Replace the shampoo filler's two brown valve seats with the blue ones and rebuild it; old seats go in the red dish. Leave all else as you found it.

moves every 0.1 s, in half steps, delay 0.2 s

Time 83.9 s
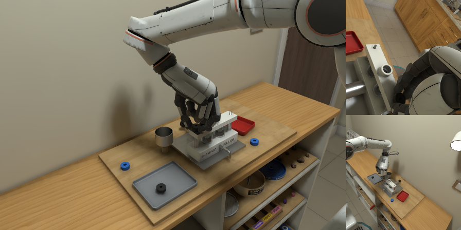C532 R515613407499600500600501495017t522545676i534583677m509584678r486558583l470558575e565522344

R503498499503398499500i498492498r500502499l500501498
R503498499503396499500
R504500500502398501500
R504500500502400501500t500519494r500502499
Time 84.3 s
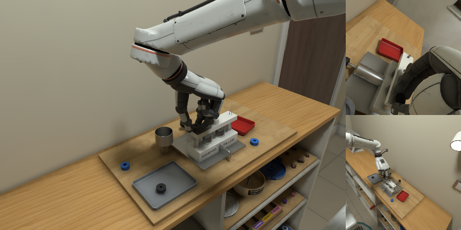C532 R515613407500600500574500568017t522545676i534583678m509584678r486559580l469559573e581513331

R505500498501402503500
R505500498501410503500
R505500498501426503500
R504500497501434503500
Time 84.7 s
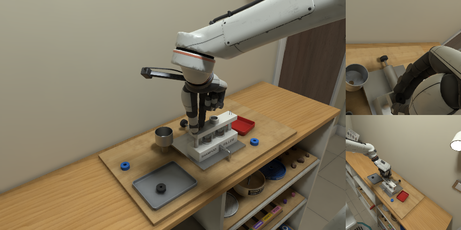C532 R515613407501600500507500600017t522545676i533584678m509584678r486561579l469559572e599509321

R504500497501444503500
R505500498501456503500
R504500500499464502500
R503500499499466502500
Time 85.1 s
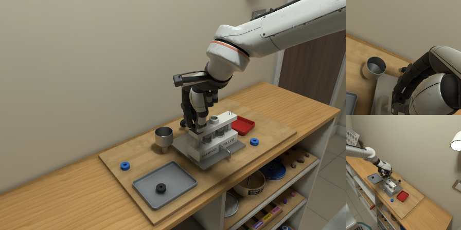C532 R515613407501600500460500592017t522546676i533584678m509585678r486562579l469559572e606509316

R503500499499466502500
R503500499499468502500
R503500499499468502500
R503500499499466502500
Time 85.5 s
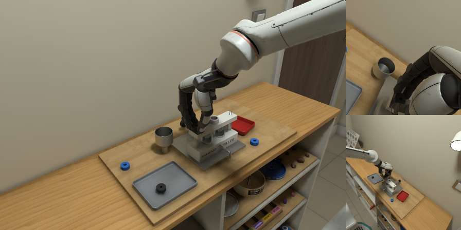C532 R515613407501600501437500578017t522546676i533584678m509585678r486562579l469559572e606509316

R503500499499466502500
R503500499499468502500
R503500499497468501500
R503500499497466501500
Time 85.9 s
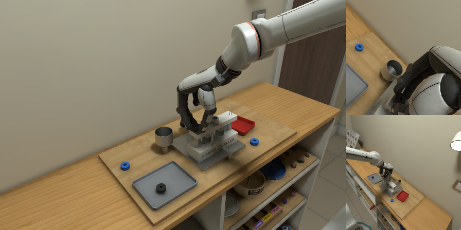C532 R515613407501600501420500560017t522546676i533584678m509585678r486562579l469559572e605508317

R503500499497462501500
R503500499499454502500
R503500499499446502500
R503500499497444501500
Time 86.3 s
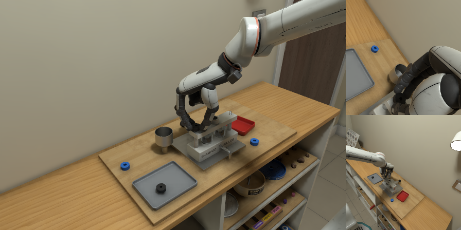C532 R515613407500600501405500530017t521546676i533584678m509585679r486562579l469559572e601509322

R502500501497436501500
R503500499498424499500
R501500498498412499500
R500500500498402499500
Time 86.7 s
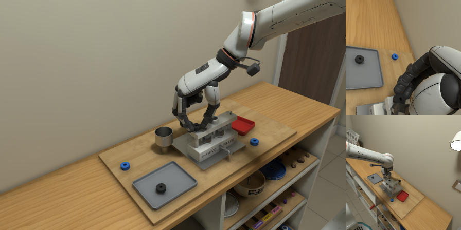C532 R515613407499600502402500480017t521546676i533584678m509585679r486562579l469559572e594510334

R502500501498400499500
R502500501497400496500
R500500500497416496500
R500500500497458496500
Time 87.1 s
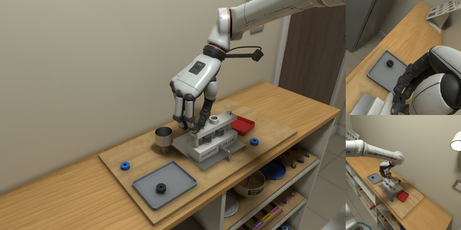C532 R515613407498600502435500424017t521545676i533583678m509585679r486562579l469559572e583518352

hold
hold
hold
R503498499t500510498i499495499m500494498
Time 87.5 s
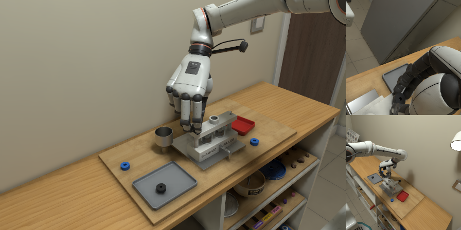C532 R515613407499600500459500409017t522545676i533583678m509585678r486562579l469559572e579521356

R503498499500502500500t500501500i500499500m500499500
R501498498500506500500t500499500i500501500m500501500
R503498499500514500500t500499500i500502500m500502500
R503498499502548501500t500499499i500503499m500502499
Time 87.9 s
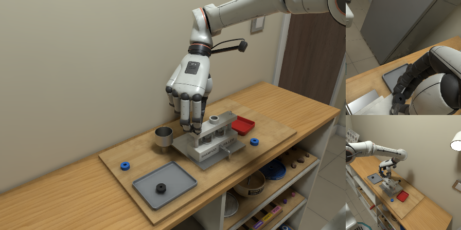C532 R515613407500600500457500410020t521543677i534584678m509585679r486562579l469559572e579521356

R503498499502584501500t500498500i500503500m500503500
R504496497502600501500t500494500i500509500m500508500r500499502l500499502
R503496499501602503500t500495500m500507500r500497509l501497507
R501496498503596504500t500498500i500505500m500504499r500498506l501498505
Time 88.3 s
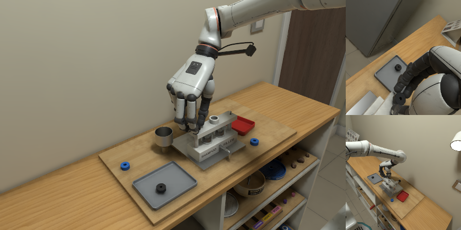C532 R515613407501600500422501437025t521542676i534588678m509588678r486562579l469559572e588514345

R504496497503590504500r500496506l501498508
R504496497504576502500r500497505
R501496498504560502500l501499506
R501498498504554502500r500500503l501500503
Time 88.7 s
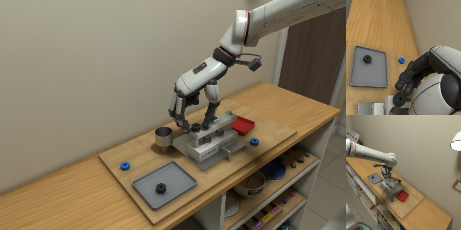C532 R515613407501600499400501508034t521539677i534594678m509594678r486556589l469556581e598509328

R504498497502550501500r500501502
R501498498502546501500r500501502
R501498498503540499500r500501502
R501498498503536499500
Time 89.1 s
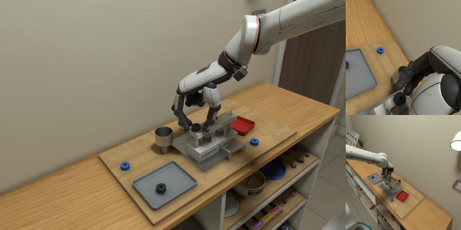C532 R515613407500600499409500542034t521539677i534594678m509594678r486557592l470556584e603509319

R501496498503534499500
R501498498503534499500
R500498500503534499500
R502498501503534499500
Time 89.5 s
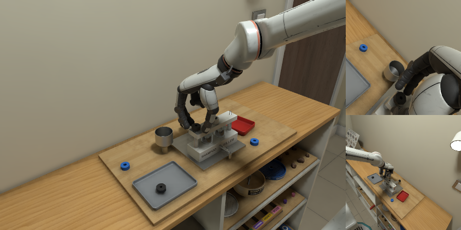C532 R515613406500600500427500568034t521539677i534594678m509594678r486557593l470556584e605509316

R502498501500534500500
R501498498500536500500
R500498500501536498500
R500498500501534498500
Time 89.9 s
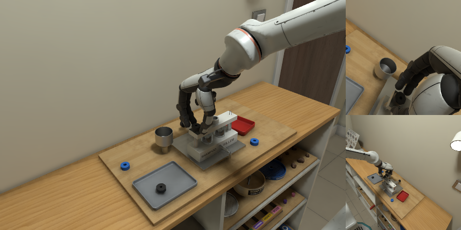C532 R515613406499600499444500583034t521539677i534594678m509594678r486557593l470556584e606509315

R502500501501534498500
R503500499501546498500
R500500500501562498500
R499498502501572498500
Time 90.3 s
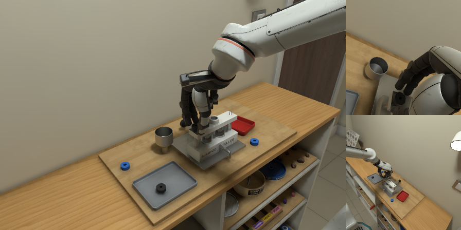C532 R515613406499600500475500597034t521539677i534594678m509594678r486557593l470556584e604509317

R500500500501582498500
R501500498498590499500
R501500498498598499500
R500502500497602496500
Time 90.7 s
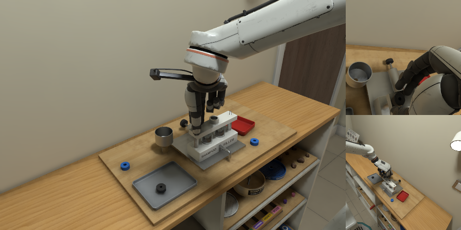C532 R515612407498600501536500593034t521539677i534594678m509594678r486557593l470556584e592510325

R501502498497602496500
R501502498496602498500
R501502498496602500500
R501502498496604500500
